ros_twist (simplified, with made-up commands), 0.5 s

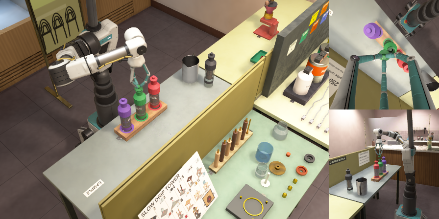R 447 -95 308, 1 -1 -100, -25 97 -1, 12, tips 0 -13 199, 10 6 199, -11 6 199. Base. Camera 1442 -987 1546, -46 50 -73, 75 67 -1

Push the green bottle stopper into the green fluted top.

twist: {linear: {x: -0.021, y: 0.020, z: -0.020}, angular: {x: 0.00, y: 0.00, z: 0.00}}
gripper: {position: 0.000}
thumb: {thumb_x: 0.000, thumb_y: 0.000, thumb_z: 0.000}
index: {index_x: 0.000, index_y: 0.000, index_z: 0.000}
middle: {middle_x: 0.000, middle_y: 0.000, middle_z: 0.000}
cmd_vel: {linear: {x: 0.000, y: 0.000}, angular: {z: 0.000}}
